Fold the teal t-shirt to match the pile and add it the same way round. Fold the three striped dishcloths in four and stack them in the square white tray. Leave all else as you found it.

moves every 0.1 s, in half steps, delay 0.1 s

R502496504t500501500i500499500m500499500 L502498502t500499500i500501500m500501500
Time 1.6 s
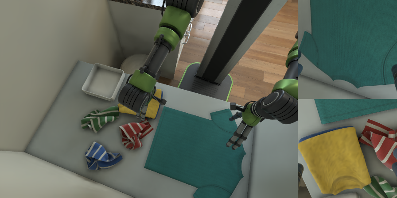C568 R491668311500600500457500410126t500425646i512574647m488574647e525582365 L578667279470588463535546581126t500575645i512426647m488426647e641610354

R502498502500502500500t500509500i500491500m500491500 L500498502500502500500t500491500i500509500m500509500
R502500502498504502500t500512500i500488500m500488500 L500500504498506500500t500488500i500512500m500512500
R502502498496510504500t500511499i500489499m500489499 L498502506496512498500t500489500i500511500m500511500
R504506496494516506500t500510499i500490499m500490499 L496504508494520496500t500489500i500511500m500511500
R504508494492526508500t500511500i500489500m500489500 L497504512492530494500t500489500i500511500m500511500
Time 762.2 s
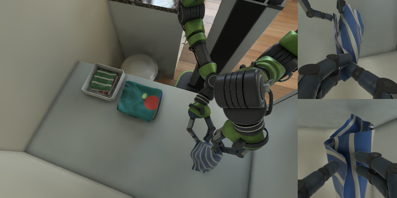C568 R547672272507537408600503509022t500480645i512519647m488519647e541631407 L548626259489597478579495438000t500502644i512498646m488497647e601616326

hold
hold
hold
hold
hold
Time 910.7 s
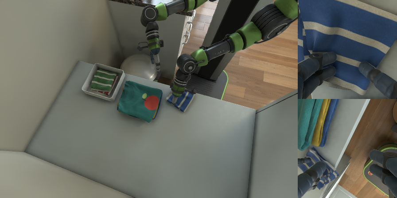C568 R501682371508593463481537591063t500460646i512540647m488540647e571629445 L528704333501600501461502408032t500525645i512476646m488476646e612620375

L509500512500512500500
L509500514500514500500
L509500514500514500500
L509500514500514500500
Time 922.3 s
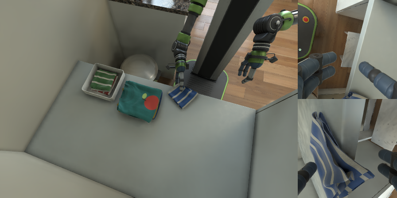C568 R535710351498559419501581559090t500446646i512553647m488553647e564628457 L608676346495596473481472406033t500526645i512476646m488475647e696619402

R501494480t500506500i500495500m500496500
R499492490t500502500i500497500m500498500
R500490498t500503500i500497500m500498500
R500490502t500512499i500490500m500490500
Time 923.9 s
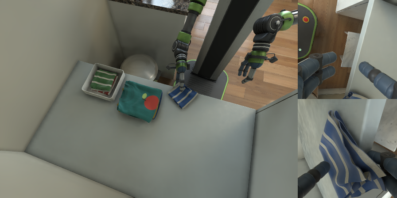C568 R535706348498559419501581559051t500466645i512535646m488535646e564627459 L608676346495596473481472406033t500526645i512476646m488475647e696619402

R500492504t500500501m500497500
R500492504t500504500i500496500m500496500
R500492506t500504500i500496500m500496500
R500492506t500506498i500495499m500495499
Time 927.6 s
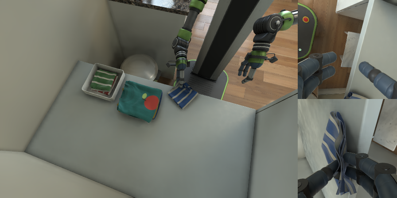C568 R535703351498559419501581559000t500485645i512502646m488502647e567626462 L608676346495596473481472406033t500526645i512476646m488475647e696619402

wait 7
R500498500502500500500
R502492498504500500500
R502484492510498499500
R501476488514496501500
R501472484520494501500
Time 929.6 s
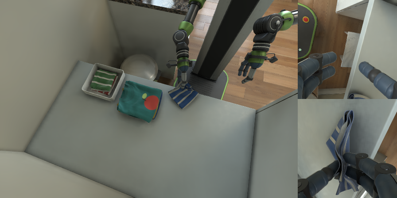C568 R536693345503578438495562578000t500486645i512502646m488502647e566625465 L608676346495596473481472406033t500526645i512476646m488475647e696619402

R497468486524494503500
R497466486524492503500
R497466486524492503500
R497464486524492503500
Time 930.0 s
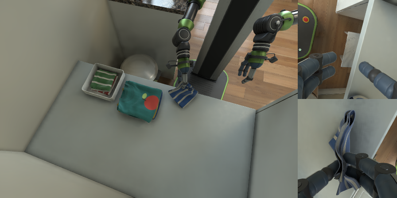C568 R535688343504585448491552585000t500486645i512502646m488502647e565626464 L608676346495596473481472406033t500526645i512476646m488475647e696619402

R497464488524492503500
R495464488522492503500
R495466488520492503500
R496472492516494503500
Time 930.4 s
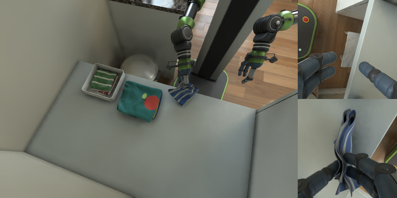C568 R535683341505591459487541590000t500486645i512502646m488503647e562627460 L608676346495596473481472406033t500526645i512476646m488475647e696619402

R498478494512496501500
R498486498508498502500
Rt500529484
R500496500502500500500
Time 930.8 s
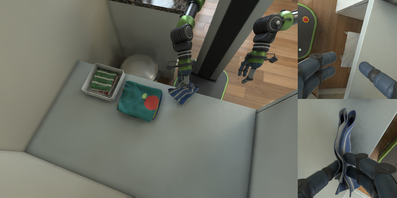C568 R534680341505594465484535592000t500486645i512502646m488503647e561628456 L608676346495596473481472406033t500526645i512476646m488475647e696619402

hold
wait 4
R500490500502498500500
R500478498506494502500
R498460496512490503500
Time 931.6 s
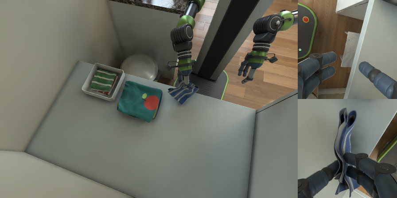C568 R534680340505594466484534593000t500486645i512502646m488503647e560628456 L608676346495596473481472406033t500526645i512476646m488475647e696619402

R498448494518488505500
R496440494522486505500
R496434496522486505500
R494432500520486505500
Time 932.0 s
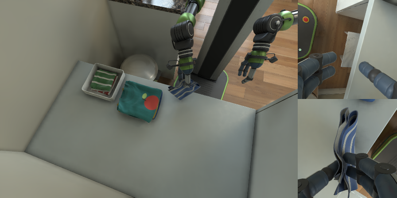C568 R534673340505596474478527594000t500486645i512502646m488503647e558629451 L608676346495596473481472406033t500526645i512476646m488475647e696619402

R494432504518486505500
R494432506516488505500
R494434508514488503500
R495434510512490503500
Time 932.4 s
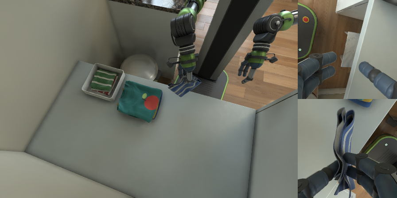C568 R533663340504599484471517594000t500486645i512502646m488503647e556630444 L608676346495596473481472406033t500526645i512476646m488475647e696619402

R495436510512490503500
R495444512510490503500
R497454510508492504500
hold
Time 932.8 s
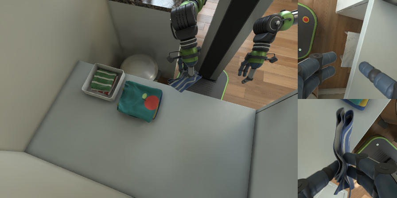C568 R532653341503599490465510593000t500487645i512502646m488503647e553631438 L608676346495596473481472406033t500526645i512476646m488475647e696619402

R498484504504498502500
hold
hold
hold
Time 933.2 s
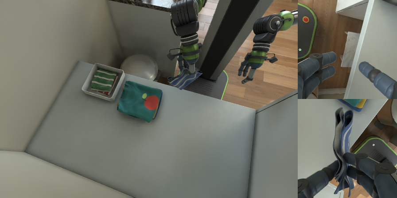C568 R532650342502600493463507593000t500487644i512502646m488503647e553631436 L608676346495596473481472406033t500526645i512476646m488475647e696619402

hold
B501500500
B508501500
B520502500
B535504499
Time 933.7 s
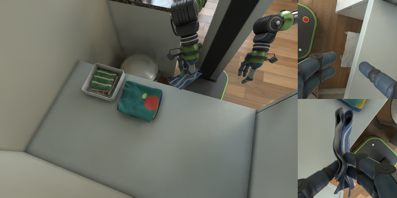C568 R532649342502600493463507593000t500487644i512502646m488503647e552631435 L608676346495596473481472406033t500526645i512476646m488475647e696619401

B546505499
B553506499
B554506499
B551505499
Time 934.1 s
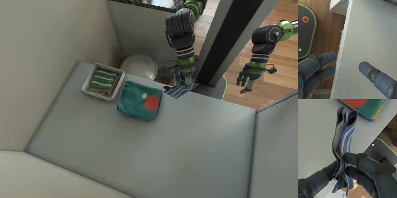C568 R526650325502600493464507593000t500487644i512502646m488503647e546631418 L602676329495596473480472406033t500526645i512476646m488475647e690619385

B542504500
B529503500
B514502500
hold
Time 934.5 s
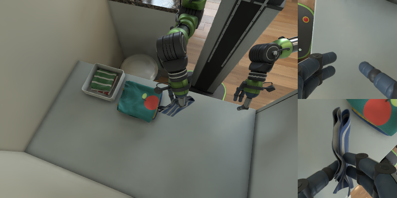C568 R519650307502600494464506593000t500487644i512502646m488503647e541631402 L595676311495596473480473406033t500526645i512476646m488475647e685619367

hold
hold
hold
hold
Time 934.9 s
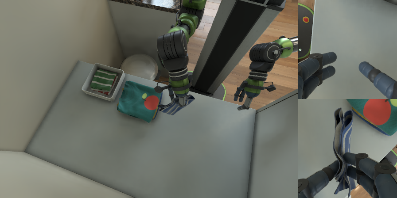C568 R520649309502600493464507593000t500487644i512502646m488503647e541631402 L596675312495596473480472406033t500526645i512476646m488475647e685619366

hold
hold
hold
hold
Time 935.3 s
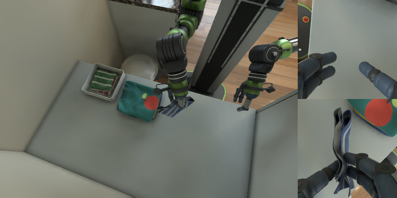C568 R519650307502600494464507593000t500487644i512502646m488503647e540631401 L595676311495596473480473406033t500526645i512476646m488475647e684619367

hold
hold
hold
hold
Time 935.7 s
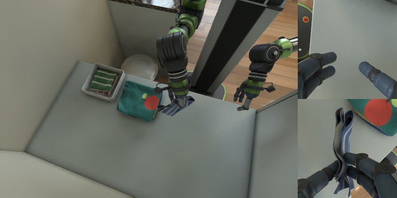C568 R520649308502600493464507593000t500487644i512502646m488503647e540631401 L595676311495596473480472406033t500526645i512476646m488475647e684619367

hold
hold
hold
hold
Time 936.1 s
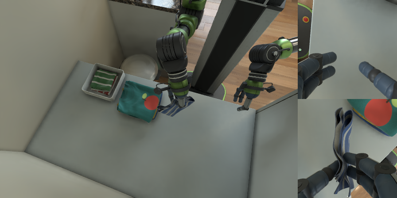C568 R520650308502600493464507593000t500487644i512502646m488503647e540631401 L595676311495596473480472406033t500526645i512476646m488475647e684619367

hold
R496498504
R492498506
R485498511
R477498517498498502500
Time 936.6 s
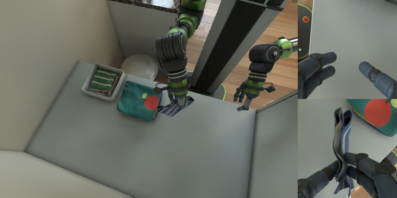C568 R519649308502600493464507593000t500487644i512502646m488503647e540631401 L595676311495596473480472406033t500526645i512476646m488475647e684619367

R465496524496498502500
R456496531
R446494533496498502500
R442494537496498504500
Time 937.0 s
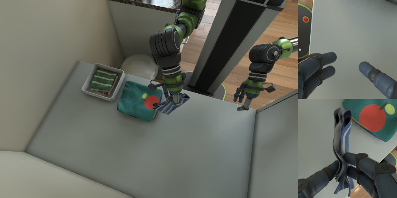C568 R514649311501600492463508593000t500487644i512502646m488503647e541631402 L595676311495596473480472406033t500526645i512476646m488475647e684619367

R438494538496496504500
R438496538496496504500
R436496538496496504500
R436498538496498504500
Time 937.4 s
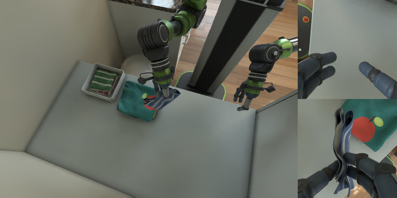C568 R504648317499599490461509592000t500487644i512502646m488503647e542631403 L595676311495596473480472406033t500526645i512476646m488475647e684619367

R436498538494498504500
R436498536494498504500
R436498536494496504500
R436498536494496502500
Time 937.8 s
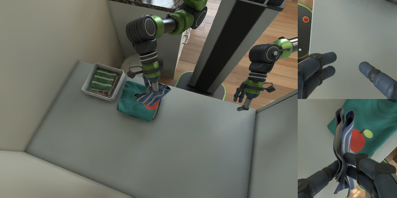C568 R494648322498599487460511591000t500487644i512502646m488503647e542631403 L595676311495596473480472406033t500526645i512476646m488475647e684619367

R434500536494496502500
R434500536494496502500
R434500536494498502500
R436500536494498504500
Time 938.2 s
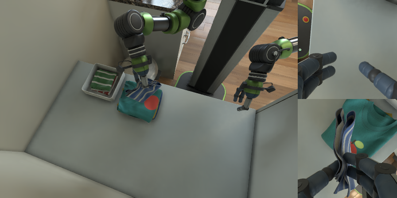C568 R484648327497599483458514590000t500487644i512502646m488503647e540631401 L595676311495596473480472406033t500526645i512476646m488475647e684619367

R436500536494498504500
R436500534492496504500
R434500534492496502500
R434502532494496502500
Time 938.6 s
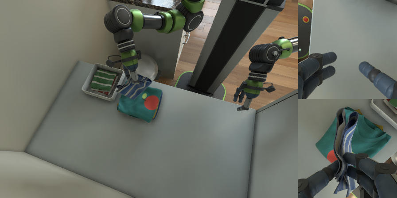C568 R474648332496598479456517588000t500487644i512502646m488503647e537631400 L595676311495596473480472406033t500526645i512476646m488475647e684619367

R434500530494496502500
R434502530494496500500
R434504530494494500500
R434506530
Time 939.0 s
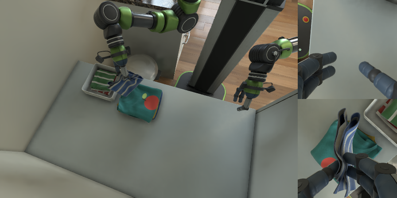C568 R463649337495597476454520587000t500487645i512502646m488503647e532630398 L595676311495596473480472406033t500526645i512476646m488475647e684619367

R434508528496494498500
R434512528496494498500
R433514526496494498500
R435516526496494498500
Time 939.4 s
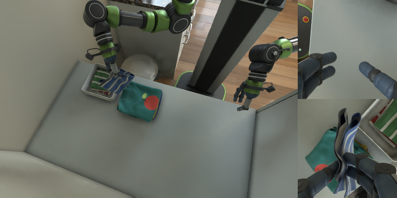C568 R453650341497596473452522585000t500487644i512502646m488503647e524629396 L595676311495596473480472406033t500526645i512476646m488475647e684619367

R437518526496494498500
R441518525496494498500
R449516521
R457512519498496500500
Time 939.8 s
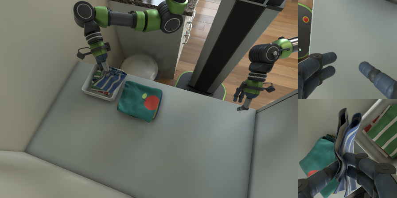C568 R443653345499596471449525583000t500487644i512502646m488503647e516627395 L595676311495596473480472406033t500526645i512476646m488475647e684619367

R469508512498496500500
R479504509
hold
hold
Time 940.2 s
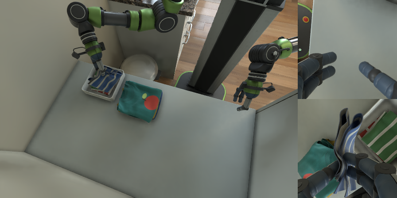C568 R438655346500595470448526581000t500487644i512502646m488503647e511626395 L595676311495596473480472406033t500526645i512476646m488475647e684619367

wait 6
R504496502
hold
hold
hold
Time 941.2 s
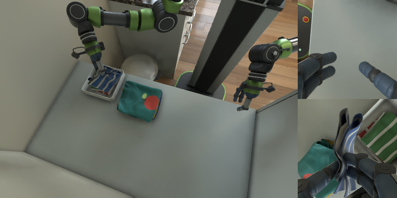C568 R437655347500595470448526581000t500487644i512502646m488503647e510626395 L595676311495596473480472406033t500526645i512476646m488475647e684619367

hold
R502500502
R500502502
R498504504500500498500
R498506506500498498500
R496508508
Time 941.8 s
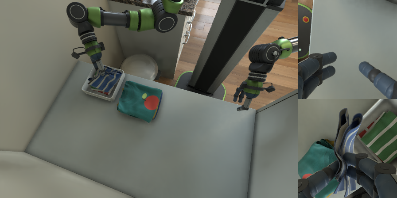C568 R437656347501595470448526581000t500487644i512502646m488503647e510626395 L595676311495596473480472406033t500526645i512476646m488475647e684619367

R494512508502496498500
R493514510
R493516510502496496500
R495518512502496496500
